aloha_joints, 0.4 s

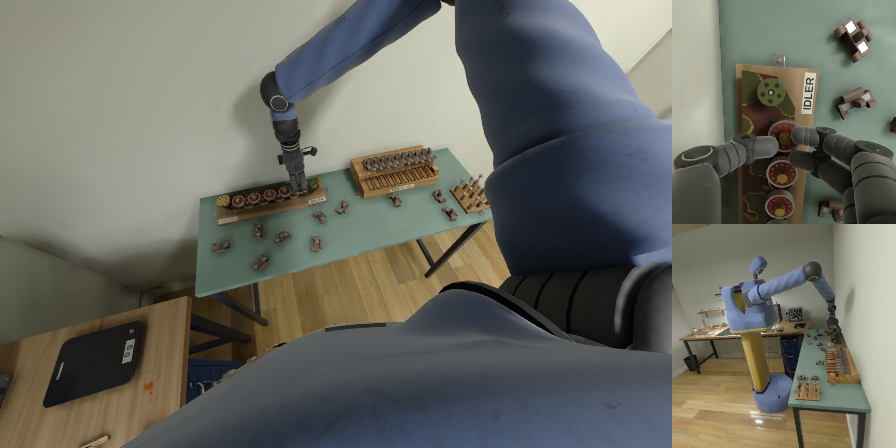R joints 106 18 -127 103 -57 8 -8, 741 -47 880, 0 0 -100, -100 0 0, 13, tips 0 -18 158, 15 17 160, -15 17 160. Torso joints 730. Base. Head -16 57. Camera 125 -23 1532, 52 -15 -84, -27 -96 0
[1.858, 0.318, -2.210, 1.791, -0.989, 0.143, -0.145, 0.08, 0.000, -0.018, 0.158, 0.015, 0.017, 0.160, -0.015, 0.017, 0.160, 0.730, 0.000, 0.000, 0.000, -0.278, 0.995]

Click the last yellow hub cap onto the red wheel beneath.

[1.855, 0.326, -2.206, 1.825, -0.993, 0.124, -0.124, 0.09, 0.000, -0.018, 0.158, 0.015, 0.017, 0.160, -0.015, 0.017, 0.160, 0.730, 0.000, 0.000, 0.000, -0.277, 0.994]
